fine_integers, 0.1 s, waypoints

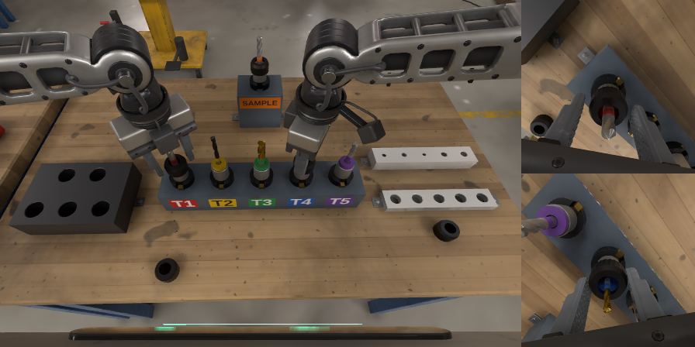R 393 -84 131, 0 0 -100, -89 45 0, 41. L 389 163 127, 0 0 -100, 58 -82 0, 52. Base. Head 0 57. Camera 110 0 518, 54 0 -84, 0 -100 0
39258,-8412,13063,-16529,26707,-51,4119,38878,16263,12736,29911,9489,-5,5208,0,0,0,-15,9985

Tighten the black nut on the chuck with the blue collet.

39258,-8414,13101,-7356,30546,-59,3117,38848,16234,12690,25323,18552,21,5208,-20,4,-3,71,9807
